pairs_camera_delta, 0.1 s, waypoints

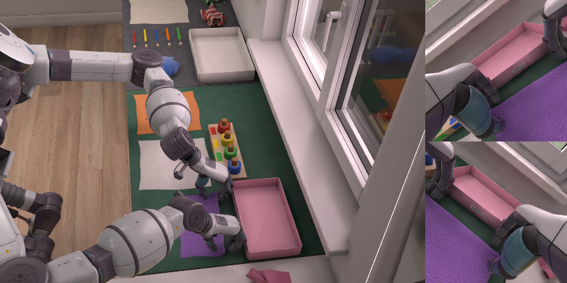R 29 318 1488, -3 72 69, 96 -17 21, 30, tips 22 34 153, 30 83 154, 6 85 154. L 2 180 1633, -3 72 69, -100 2 -6, 30, tips 22 -33 153, 30 -85 154, 6 -83 154. Base. Camera 1287, 4 -72 -69

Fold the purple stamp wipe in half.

R: position x=+0 y=+0 z=+0 rotation rx=-0.2 ry=+0.0 rz=+0.7 grip=+1 thumb thumb_x=+0 thumb_y=-2 thumb_z=+0 index index_x=+0 index_y=-1 index_z=+0 middle middle_x=+0 middle_y=+0 middle_z=+0 | L: position x=+1 y=-1 z=+0 rotation rx=+0.2 ry=-0.2 rz=+0.2 grip=-4 thumb thumb_x=+0 thumb_y=-2 thumb_z=+0 index index_x=+0 index_y=+1 index_z=+0 middle middle_x=+0 middle_y=+1 middle_z=+0 | base forward=+1 left=+0 turn_left=+0.0
